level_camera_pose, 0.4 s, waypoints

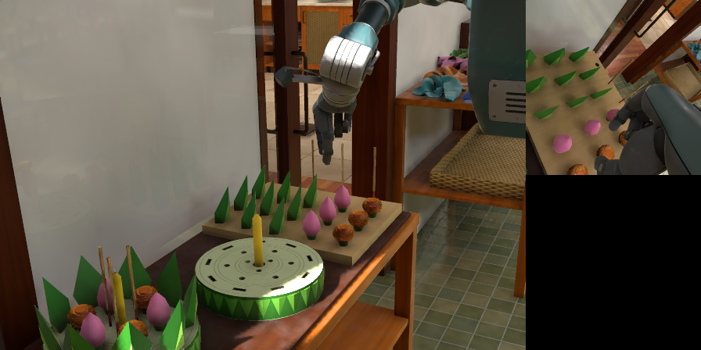R 102 380 1178, -3 100 3, -7 -3 100, 21, tips 15 20 124, 15 70 125, 6 43 74, -10 40 66, -22 39 59. Base. Camera 601, -1 34 94, 100 4 0
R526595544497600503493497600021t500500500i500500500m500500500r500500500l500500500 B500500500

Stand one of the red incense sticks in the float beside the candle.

R547595565498600508522492597002t500513500i500488500r500500499
